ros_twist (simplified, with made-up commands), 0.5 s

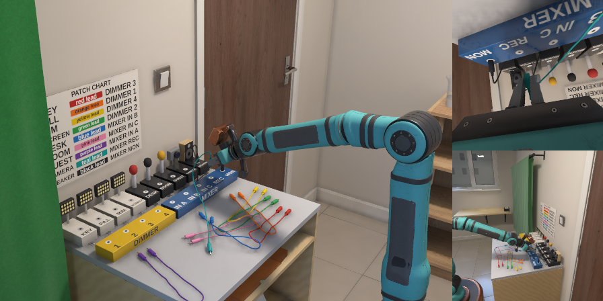R 783 210 110, 78 25 -57, -31 95 0, 12. Camera -710 1126 949, 76 -50 -41, -54 -84 2

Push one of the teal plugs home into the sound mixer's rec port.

twist: {linear: {x: 0.005, y: -0.002, z: -0.033}, angular: {x: 0.01, y: -0.02, z: 0.01}}
gripper: {position: 0.000}
